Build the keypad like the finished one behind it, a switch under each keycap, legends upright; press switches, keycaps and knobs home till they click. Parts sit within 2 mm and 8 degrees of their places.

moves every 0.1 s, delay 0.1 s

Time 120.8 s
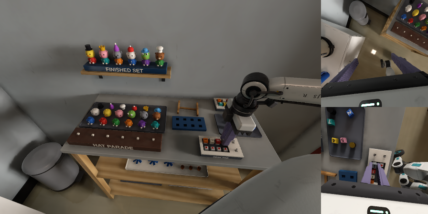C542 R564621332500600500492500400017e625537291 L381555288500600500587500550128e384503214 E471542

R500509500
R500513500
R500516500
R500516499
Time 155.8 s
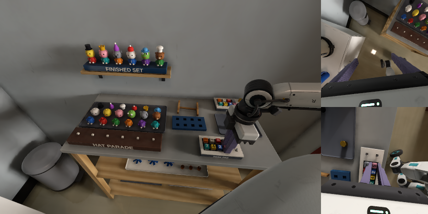C542 R564622325500600500492500400020e625533289 L381555288500600500587500550128e384502214 E471542

R503486505
R507491511
R513495522
R519498531
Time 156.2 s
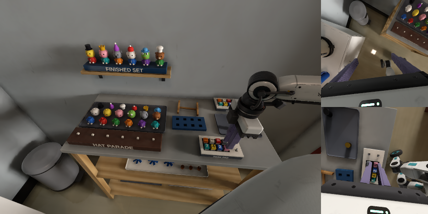C542 R565617328500600500492500400020e626531287 L381555288500600500587500550128e384503214 E471542

R523500536500499500500
R524500537
R524502537
R521505534
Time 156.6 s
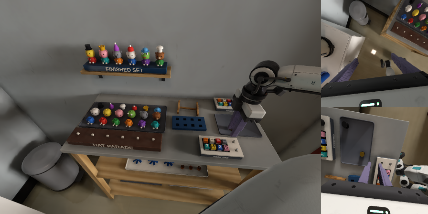C542 R575616343500600499493499400027e625533290 L381555288500600500587500550128e384503214 E471542

R516512524
R510516515
R504513507
R501508502
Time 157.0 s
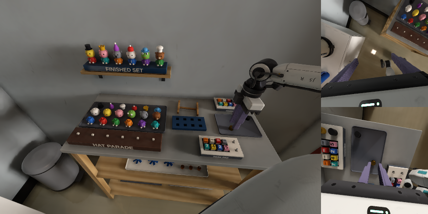C542 R581621354500600499493499400027e623536294 L381555288500600500587500550128e384502214 E471542

R500504500
hold
hold
hold
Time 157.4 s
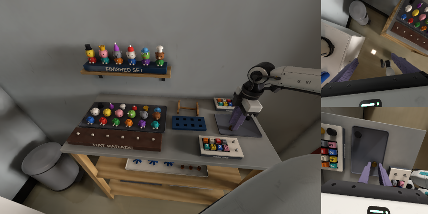C542 R582623355500600500493500400027e622537295 L381555288500600500587500550128e384503214 E471542

R500506500
R500512500
R500510500
R500506500
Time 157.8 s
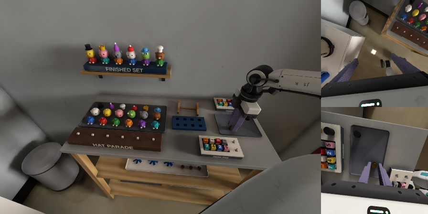C542 R582626355500600500493500400027e622537295 L381555288500600500587500550128e384502214 E471542

hold
hold
R500500500500500500473
hold
hold
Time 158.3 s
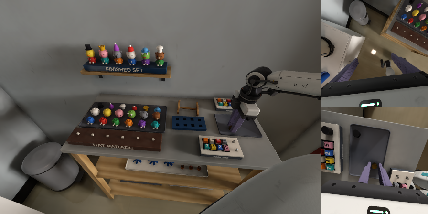C542 R582627355500600500493500400027e622538296 L381555288500600500587500550128e384503214 E471542

hold
hold
hold
R499491500
R499482499
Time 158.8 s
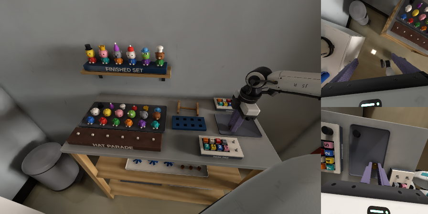C542 R582627355500600500493500400020e622538296 L381555288500600500587500550128e384503214 E471542

R498476495
R496475489
R492484477
R488494468e508492484
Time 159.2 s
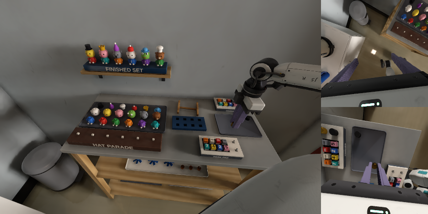C542 R581618352500600500493500400020e624535292 L381555288500600500587500550128e384503214 E471542

R487500464
R487500465
R492500473
R495500485
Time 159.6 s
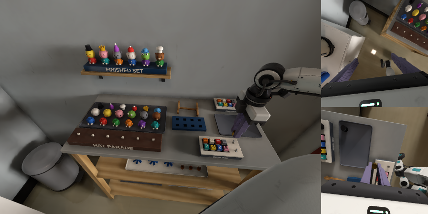C542 R576617337501600500493500400020e627531285 L381555288500600500587500550128e384503214 E471542

R497503493
R499504498
R500503500
hold
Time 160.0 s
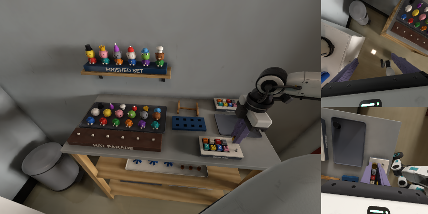C542 R574618333500600500493500400020e627530284 L381555288500600500587500550128e384503214 E471542

hold
hold
R500502500500501500500
R499504500
R499505500
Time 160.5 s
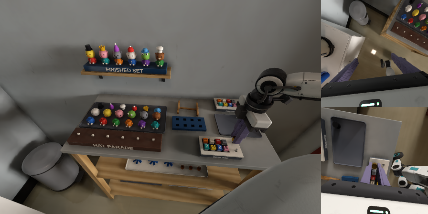C542 R574618333500600500492500400020e627530284 L381555288500600500587500550128e384503214 E471542

R500506500
R500506500
R500507499
R500506499
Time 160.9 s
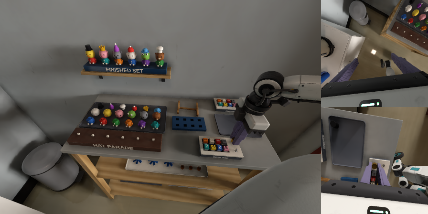C542 R574621333500600500492500400020e627531285 L381555288500600500587500550128e384503214 E471542

R500506500
hold
R500505500500500500500
hold
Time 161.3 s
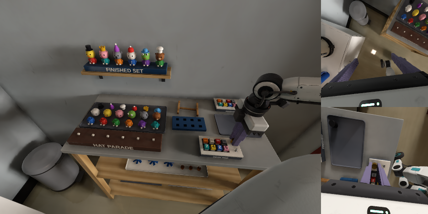C542 R574622333500600500492500400020e627531285 L381555288500600500587500550128e384503215 E471542

hold
R500502499
R500500499500500500510
R500500499500500500506
hold
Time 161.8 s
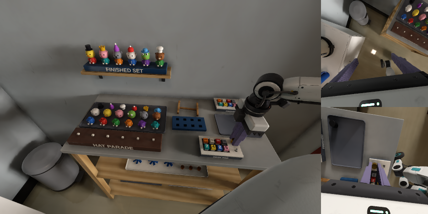C542 R574622333500600500492500400020e627530285 L381555288500600500587500550128e384503214 E471542

hold
hold
hold
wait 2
R500494501
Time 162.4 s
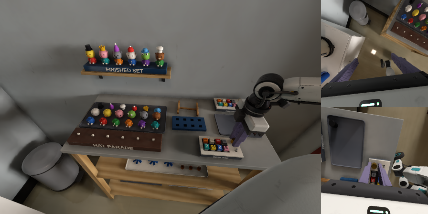C542 R574622333500600500492500400026e627530285 L381555288500600500587500550128e384503214 E471542

R500489501
R504490505
R510494511
R520496522
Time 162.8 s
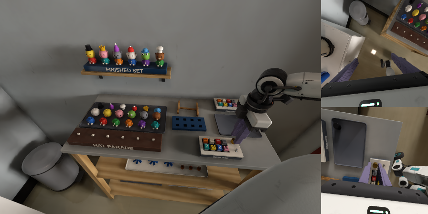C542 R576618334500600500492500400026e627530284 L381555288500600500587500550128e384503214 E471542

R528497531
R533498536
R536499538500499500500
R536500538
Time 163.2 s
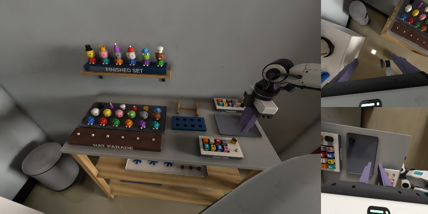C542 R588617349500600500492500400026e627531286 L381555288500600500587500550128e384503214 E471542

R536501539
R534504537
R531507534
R523512524
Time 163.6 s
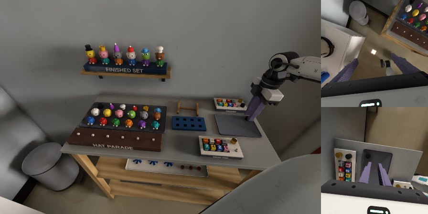C542 R602617364499600500493499400026e623536293 L381555288500600500587500550128e384503214 E471542

R514515515
R506512508
R502507502
R500504500
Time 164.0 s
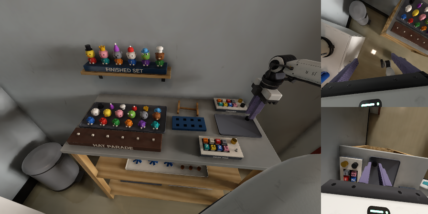C542 R608623371499600500493500400026e620540299 L381555288500600500587500550128e384503214 E471542

hold
R500500500
hold
R500501500
R499506499
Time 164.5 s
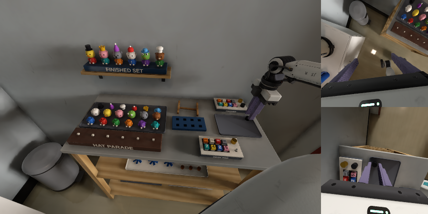C542 R609623371500600500493500400026e620540299 L381555288500600500587500550128e384503214 E471542

R499512499
R500510500
R500505500
R500502500
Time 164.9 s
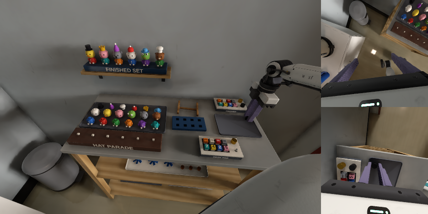C542 R608627371500600500493500400026e620541299 L381555288500600500587500550128e384503214 E471542

hold
hold
R500500500500500500474
hold
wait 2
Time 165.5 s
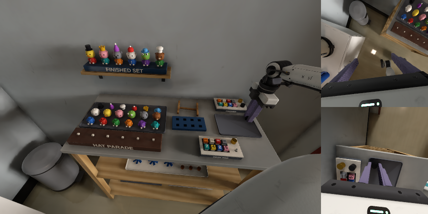C542 R608628371500600500493500400026e620541299 L381555288500600500587500550128e384503214 E471542

hold
hold
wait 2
R500491500
R499483499
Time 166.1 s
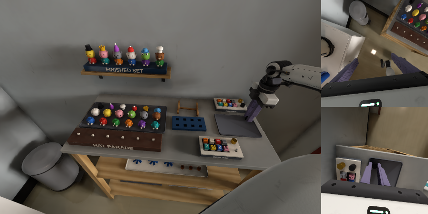C542 R608628371500600500493500400020e620541299 L381555288500600500587500550128e384503214 E471542

R496480495
R492482489
R484485478
R476488469
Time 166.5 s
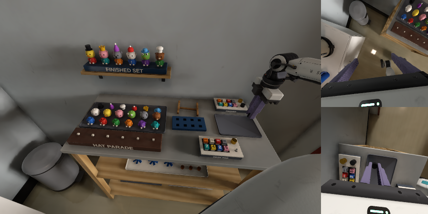C542 R607620369500600501493501400020e622538296 L381555288500600500587500550128e384503214 E471542

R472493463e510488479
R470498461e509492479
R470501460e507491481
R470501460
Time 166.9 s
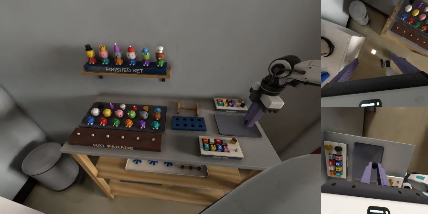C542 R593616351500600501493501400020e626532286 L381555288500600500587500550128e384503214 E471542

R470501460
R470501461
R471501462
R474500466499501500500
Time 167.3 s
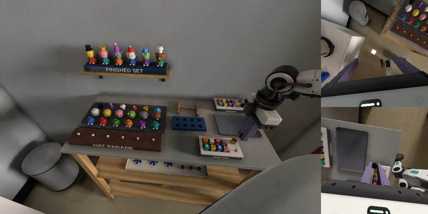C542 R580617333500600501493501400020e628528280 L381555288500600500587500550128e384503214 E471542

R481500476
R489500485
R495502493
R499504498
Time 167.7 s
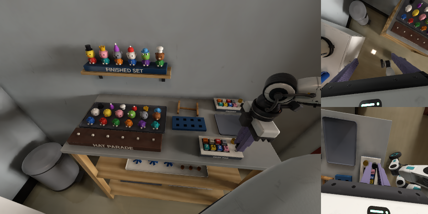C542 R573617323501600500492500400020e629526278 L381555288500600500587500550128e384503214 E471542

R500503500
hold
hold
R500502501
R500505501
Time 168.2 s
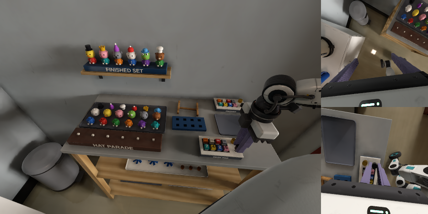C542 R573618323500600500492500400020e629526279 L381555288500600500587500550128e384503214 E471542

R500506500
R500505500
R500506501
R500507500
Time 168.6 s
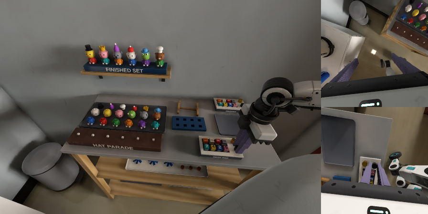C542 R573620323500600500492500400020e628527279 L381555288500600500587500550128e384503214 E471542

R500506500
R500505500
R500505500
hold
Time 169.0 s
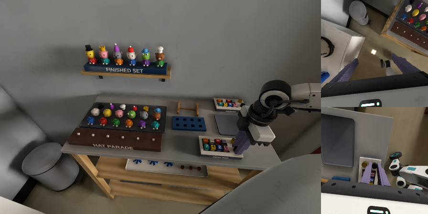C542 R573622324501600500492500400020e628527280 L381555288500600500587500550128e384503215 E471542

hold
R500503500
R500501500500500501510
R500500500500500500506
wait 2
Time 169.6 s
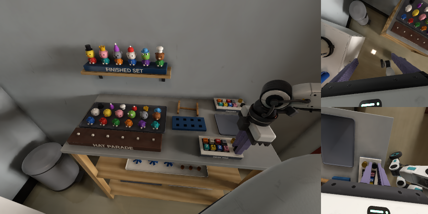C542 R573621324500600500492500400020e628527280 L381555288500600500587500550128e384503214 E471542

hold
hold
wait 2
R500495500
R500490499
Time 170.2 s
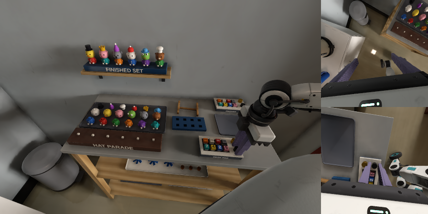C542 R573622323500600500492500400026e628527280 L381555288500600500587500550128e384503214 E471542

R500491499
R500495500
R500498501
hold
